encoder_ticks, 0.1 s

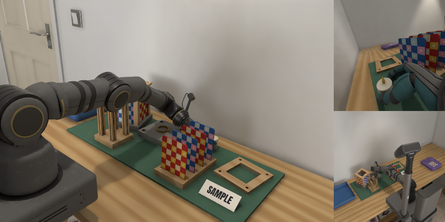R joints -1 89 17 33 99 -85 9, 635 -130 43, 56 -60 -57, -73 -68 0, 35, tips 13 14 105, 18 61 106, 4 62 105. Torso joints 574. Base. Camera -167 -582 559, 71 58 -41, 64 -77 3
2037,3059,2242,2423,3176,1077,2148,35,13,14,105,18,61,106,4,62,105,574,0,0,2048

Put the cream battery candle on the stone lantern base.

2037,3059,2242,2422,3176,1078,2148,18,14,27,103,18,56,104,4,58,104,574,0,0,2048
